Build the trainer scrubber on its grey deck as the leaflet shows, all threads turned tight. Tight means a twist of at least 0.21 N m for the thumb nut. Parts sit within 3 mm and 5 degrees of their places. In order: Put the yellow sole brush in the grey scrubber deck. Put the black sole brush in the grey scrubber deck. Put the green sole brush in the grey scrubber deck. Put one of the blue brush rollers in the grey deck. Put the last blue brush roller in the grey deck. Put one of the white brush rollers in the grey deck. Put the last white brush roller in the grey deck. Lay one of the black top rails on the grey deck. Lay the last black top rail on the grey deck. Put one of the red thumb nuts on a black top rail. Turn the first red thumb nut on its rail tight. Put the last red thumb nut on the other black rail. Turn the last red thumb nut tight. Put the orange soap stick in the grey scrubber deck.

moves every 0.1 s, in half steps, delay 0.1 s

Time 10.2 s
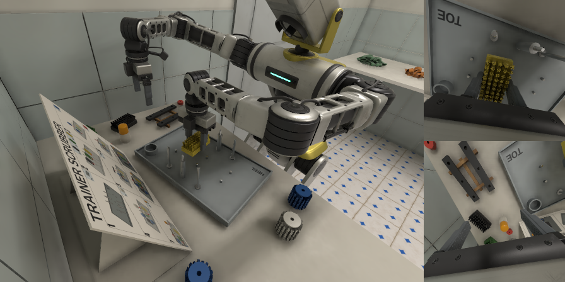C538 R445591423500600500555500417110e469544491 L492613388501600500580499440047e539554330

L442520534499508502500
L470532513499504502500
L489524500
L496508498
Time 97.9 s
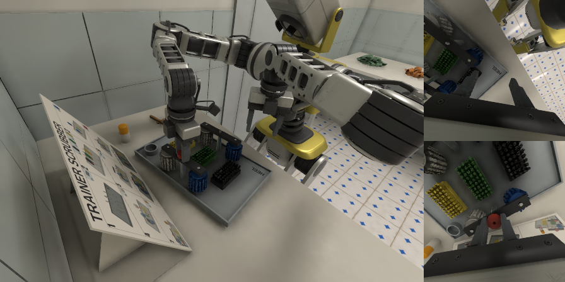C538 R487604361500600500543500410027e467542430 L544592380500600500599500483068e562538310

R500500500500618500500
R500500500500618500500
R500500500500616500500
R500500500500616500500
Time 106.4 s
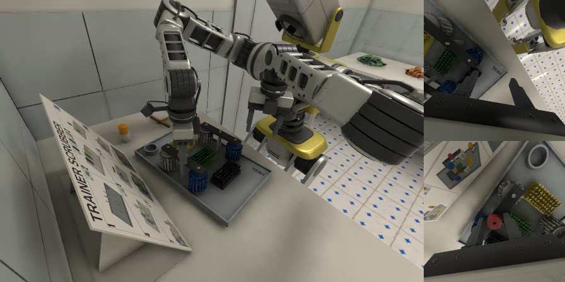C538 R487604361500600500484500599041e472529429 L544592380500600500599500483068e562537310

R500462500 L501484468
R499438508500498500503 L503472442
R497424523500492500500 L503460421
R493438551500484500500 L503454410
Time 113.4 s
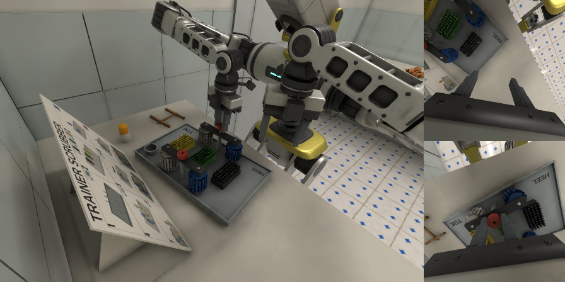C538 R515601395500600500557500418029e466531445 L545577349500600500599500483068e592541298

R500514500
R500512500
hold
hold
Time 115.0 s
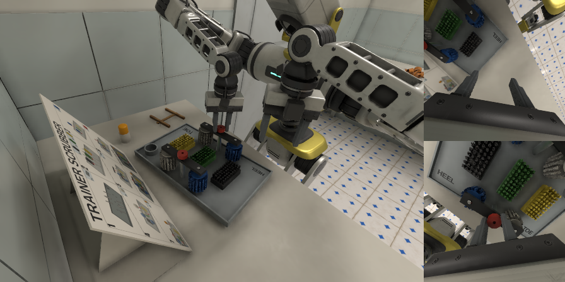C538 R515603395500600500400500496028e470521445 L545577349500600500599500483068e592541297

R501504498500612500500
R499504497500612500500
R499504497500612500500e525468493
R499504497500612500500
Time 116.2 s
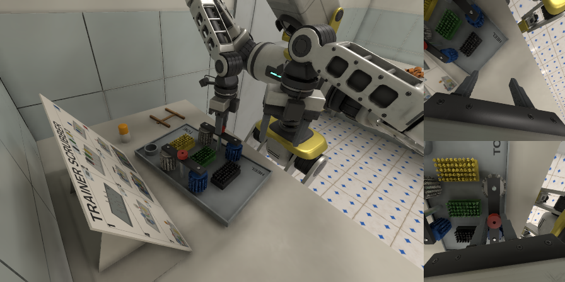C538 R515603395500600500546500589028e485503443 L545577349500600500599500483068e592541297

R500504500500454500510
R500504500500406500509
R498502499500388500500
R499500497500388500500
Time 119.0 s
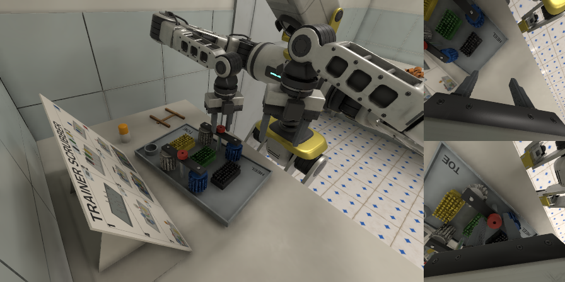C538 R515603395500600500594500534037e464538445 L545576349500600500599500483068e592541298

hold
hold
R500500500500530500462
R500500500500562500500
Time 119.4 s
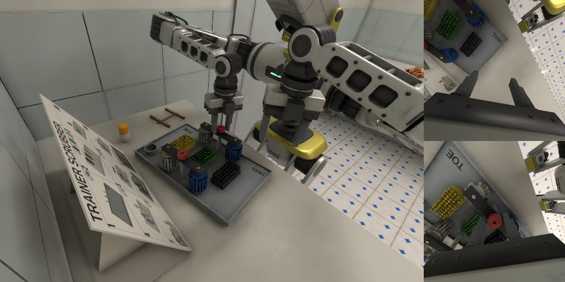C538 R515603395500600500594500535035e463539445 L545577349500600500599500483068e592541297

R500500500500588500500e507482499
R500500500500606500500
R500500500502614501500
R500500500500614500500e507480499
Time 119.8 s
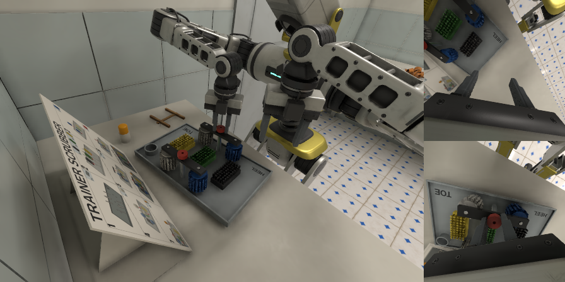C538 R515603395500600500594500465029e464536445 L545577349500600500599500483068e592541297

R500502500500616500500
R500502500500616500500
R501502498500616500500e508480497
R501502498500616500500
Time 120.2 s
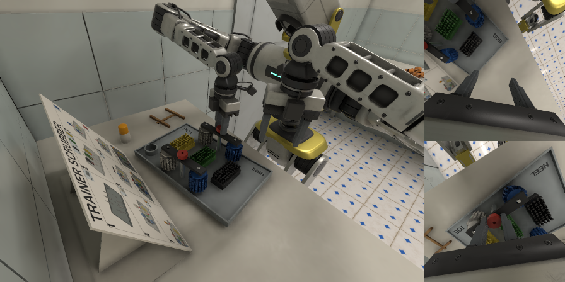C538 R515603395500600500533500406029e465532445 L545577349500600500599500483068e592541297

R501502498500616500500e510478498
R501502498500614500500
R501502498500614500500
R501502498500616500500e512476498
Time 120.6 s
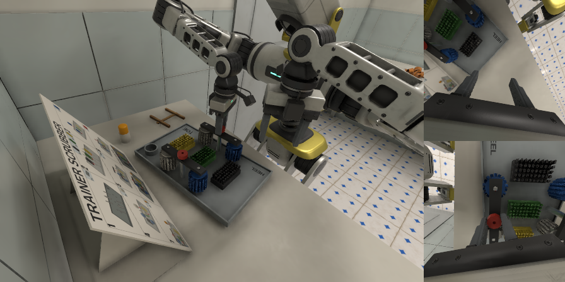C538 R515603395500600500448500414029e467527445 L545577349500600500599500483068e592541297

R501502498500616500500
R501502498500616500500e514474497
R501502498500616500500
R501502498500616500500
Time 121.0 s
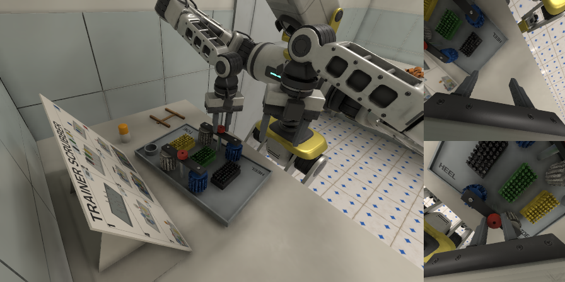C538 R515603395500600500401500486029e470522445 L545577349500600500599500483068e592541298

R501502498500616500500e517472496
R501502498500616500500
R499502497500616500500e521468496
R499502497500616500500
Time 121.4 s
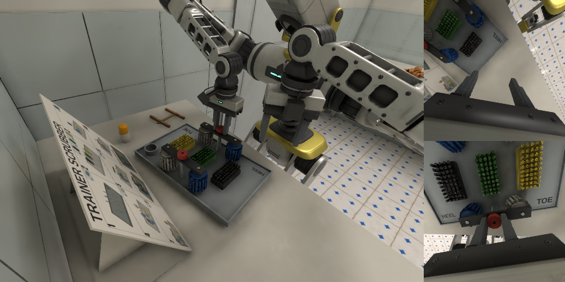C538 R515603395500600500426500568029e474516444 L545576349500600500599500483068e592541298

R499502497500614500500
R499502497500614500500
R499502497500616500500e534462493
R498502499500608500500
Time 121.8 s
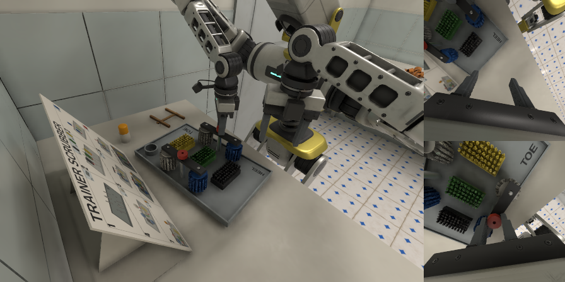C538 R515603395500600500505500600029e479509444 L545577349500600500599500483068e592541298

R498502499500568500500
hold
hold
hold
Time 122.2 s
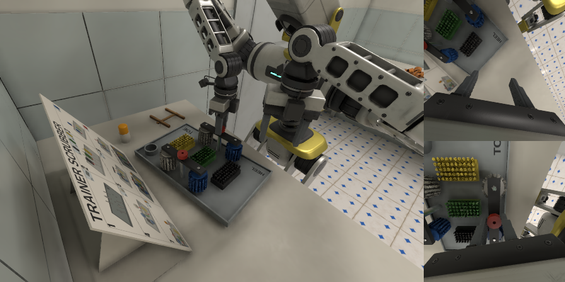C538 R515603395500600500545500589029e484504443 L545577349500600500599500483068e592541297

R498502499500452500510
R498502499500404500509
R500502500500388500500
R503500499500386500500
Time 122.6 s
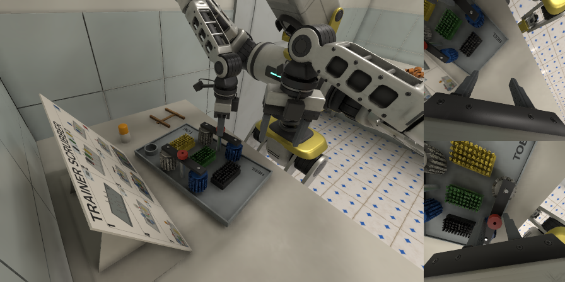C538 R515604395500600500500500600038e480508443 L545577349500600500599500483068e592541297

R500500500500386500500
R498500499498388499500e478528506
R500500500498388499500
R502500501500388500500
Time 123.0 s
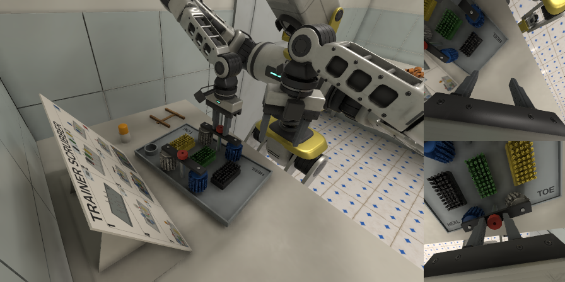C538 R515603395500600500424500565038e474515444 L545576349500600500599500483068e592541297

R500500500500388500500
R500500500500388500500e488522502
R500500500500388500500
R500500500500388500500
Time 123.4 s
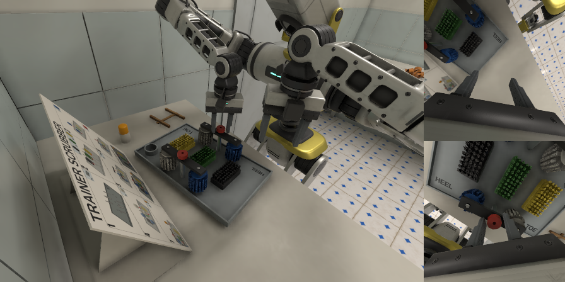C538 R515603395500600500401500485038e471521445 L545577349500600500599500483068e592541297

R500500500500388500500e486522503
R500500500500388500500
R500500500500388500500
R500500500500388500500e491518501
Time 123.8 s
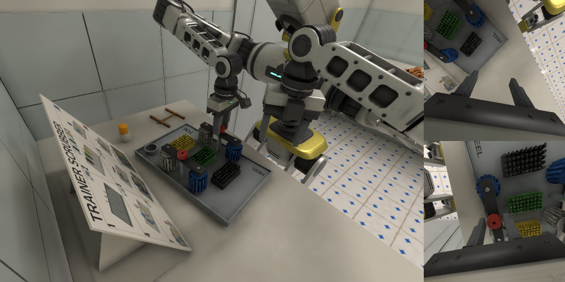C538 R515603395500600500446500416038e468526445 L545577349500600500599500483068e592541298

R500500500500388500500
R500500500500388500500
R500500500500388500500e496514500
R500500500500388500500
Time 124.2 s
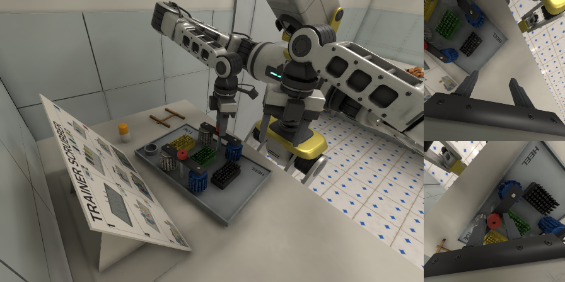C538 R515603395500600500529500404038e466531445 L545577349500600500599500483068e592541297

R501500498500388500500
R500500500500388500500
R500500500500388500500e496514498
R500500500500388500500
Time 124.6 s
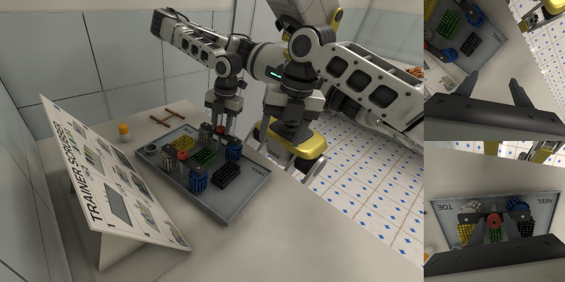C538 R515603395500600500591500459038e464535445 L545577349500600500599500483068e592541297

R500500500500388500500
R500500500500396500500e499512497
R500500500502436501500
R500500500500478500500
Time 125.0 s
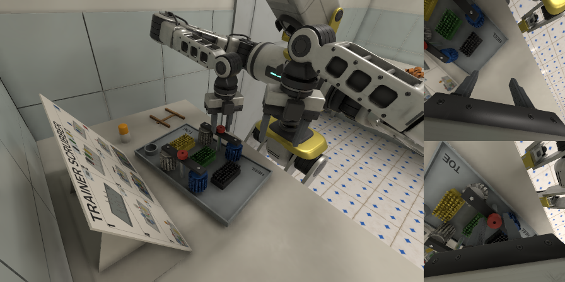C538 R515603395500600500594500535038e464538445 L545577349500600500599500483068e592541297

R500500500500496500500
hold
R500500500500506500462
R500500500500530500500
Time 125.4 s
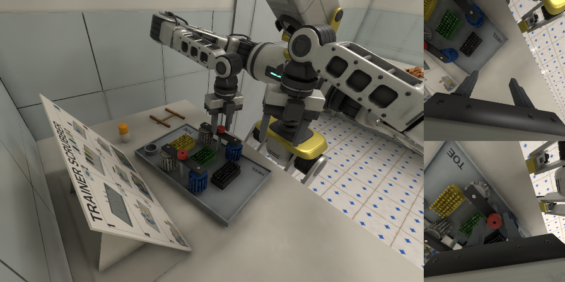C538 R515603395500600500592500539035e464539445 L545577349500600500599500483068e592541298

R500502500500558500500
R500502500500586500500e504486502
R500502500500606500500
R500502500500614500500
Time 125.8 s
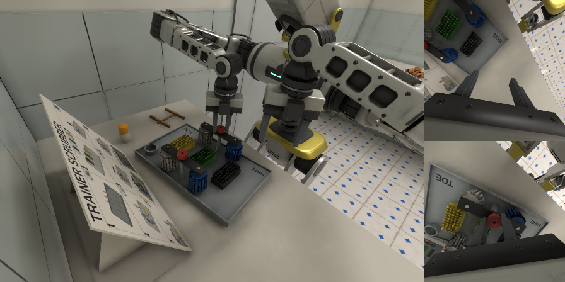C538 R515603395500600500599500489029e464537445 L545577349500600500599500483068e592541298

R500502500500616500500e507480499
R500502500500616500500
R500502500500616500500
R500502500500616500500e506482501
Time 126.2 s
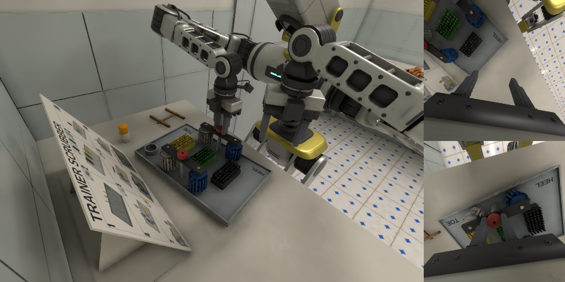C538 R515603395500600500554500416029e465533445 L545577349500600500599500483068e592541298

R501502498500616500500
R501502498500616500500
R501502498500616500500e510476496
R501502498500616500500
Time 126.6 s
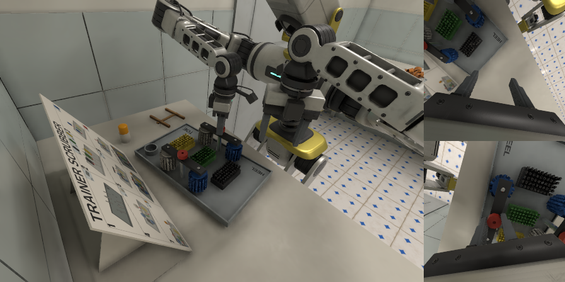C538 R515603395500600500469500405029e466529445 L545577349500600500599500483068e592541298

R501502498500616500500
R501502498500616500500e512476497
R501502498500616500500
R501502498500618500500
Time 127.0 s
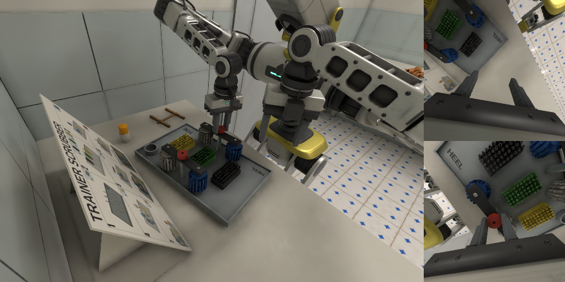C538 R515603395500600500407500463029e469524445 L545577349500600500599500483068e592541297

R501502498500616500500e517472496
R499502497500616500500
R499502497500616500500
R499502497500616500500e521470496
